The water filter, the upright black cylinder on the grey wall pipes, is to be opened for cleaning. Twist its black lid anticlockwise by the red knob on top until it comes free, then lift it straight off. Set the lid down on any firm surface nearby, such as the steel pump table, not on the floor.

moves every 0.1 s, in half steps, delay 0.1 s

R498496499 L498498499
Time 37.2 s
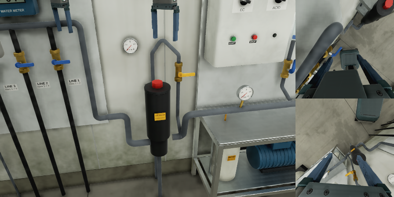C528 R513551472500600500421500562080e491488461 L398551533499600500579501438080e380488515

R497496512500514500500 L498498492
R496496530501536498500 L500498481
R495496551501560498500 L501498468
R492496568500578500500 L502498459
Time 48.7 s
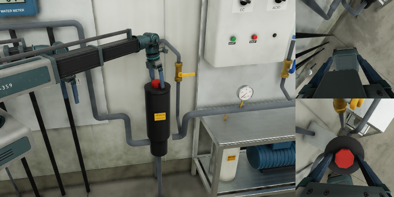C528 R507625530515598510554500416080e482563508 L401626497499600500579501438080e379563485

R501468503525496463500
R501460503526496464500
R501454503526498464500
R500448500525498463500
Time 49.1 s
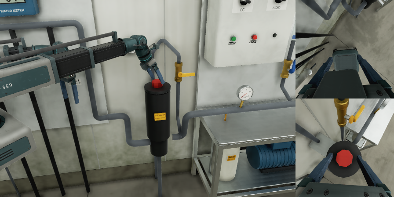C528 R508618531539588527556501417080e468563497 L401626497499600500579501438080e379563485

R500444500523496465500
R500450500519498472500
R500460500514498481500
R499476502507498488500
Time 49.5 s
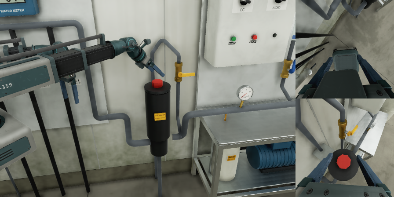C528 R508608531557572540557500418080e456563489 L401626497499600500579501438080e379563485

R498488499503500495500
hold
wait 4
R497496498
hold
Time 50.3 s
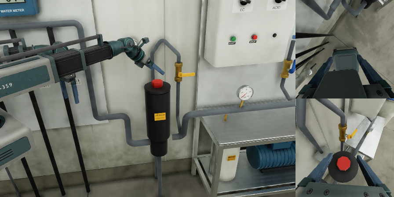C528 R508606531559569542558500418080e454563487 L401626497499600500579501438080e379563485

hold
hold
R498502499 L498502499
R498514499e500518500 L498514499e500518500
R498532499e500532500 L498532499e500532500
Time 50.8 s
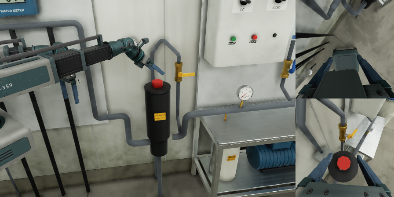C528 R508607531559569542558500418080e454563487 L401626497499600500579501438080e379563485

R498546499e502544501 L498546499e500544500
R498552499e503546502 L498554499e500546500
R499552497e505546503 L498556499e500546500
R499548497e502544501 L498554499e500544500
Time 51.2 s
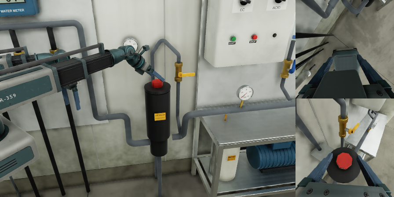C528 R508617531558570541558500418080e454572487 L401636497499600500579501438080e379572485

R498538499e497544498 L498544499e500544500
R498520499e495530497 L498528499e500530500
hold
R497494498
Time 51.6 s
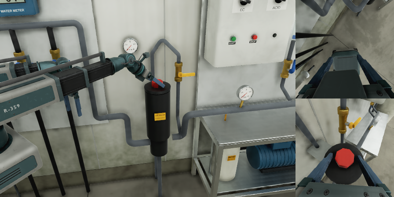C528 R508624531559569542558500418080e454581487 L401644498499600500579501438080e379581485

hold
hold
R502496501500500500492
R504496500500500500460
R503496499500500500460
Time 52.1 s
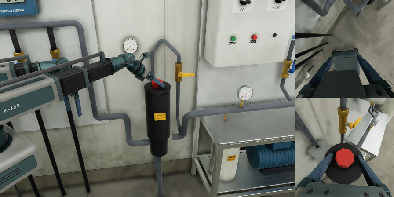C528 R508624531559569542558500418080e454580487 L401643497499600500579501438080e379580485

R498496499500500500460
R498496499500500500460
R499496497500500500490
R499496497500500500490
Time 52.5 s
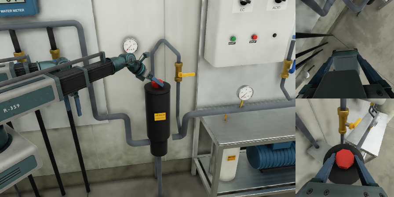C528 R508624531559569542558500418059e454580487 L401643498499600500579501438080e379580485

R499496497500500500490
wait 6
R499492497 L498492499
R499478497e500482500 L498480499e500482500
R499462497e500466500 L498462499e500466500
R497450498e497456501 L499450497e500456500
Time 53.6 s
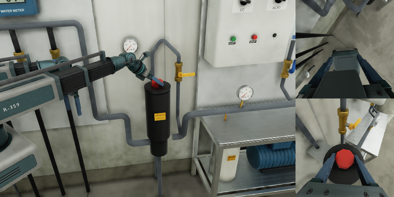C528 R509622531559569542558500418059e455579487 L401642498499600500579501438080e379579485

R498446499e497454501 L498448499e500454500
R498452499e499456502 L498454499e500456500
R498468499e501470503 L498468499e500470500
hold
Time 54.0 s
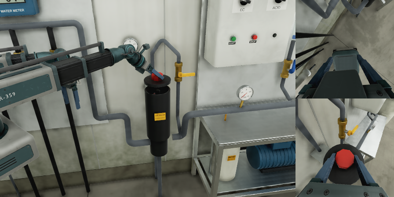C528 R509613531559569542558500418059e455569487 L401632497499600500579501438080e379569485

hold
hold
R498496499
hold
R504496493500502500500
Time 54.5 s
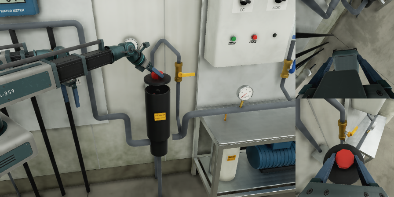C528 R509611531559569542558500418059e455568487 L401631497499600500579501438080e379568485

R522496476500506500500
R544496459500508500500
R565496446500512500500
R579496443500514500500
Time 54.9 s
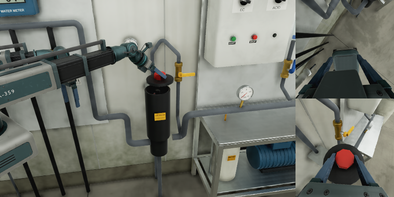C528 R513611527560569540555500416059e458568484 L401631497499600500579501438080e379568485

R587496445500514500500
R590494452500514500500
R593494458499514497500
R594494464498514499500
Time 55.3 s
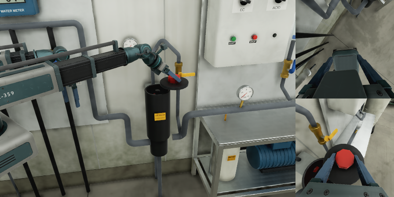C528 R532611515564569534546501411059e472568479 L401631497499600500579501438080e379568485

R596496469500512500500
R597496475500510500500
R597494479500510500500
R598494485501510498500
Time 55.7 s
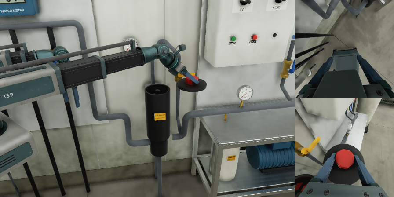C528 R553612508567569528538500408059e490568477 L401631497499600500579501438080e379568485

R600494490501508498500
R599494495500506500500
R600494497500506500500
R599494502500506500500
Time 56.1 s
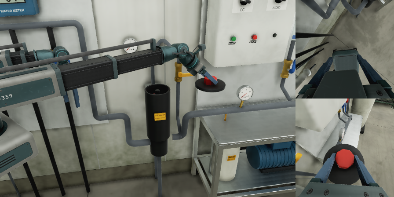C528 R575611506568569524533500405059e510568478 L401631497499600500579501438080e379568485

R600494505500506500500
R590494506500506500500
R571492506
R546492505499502497500
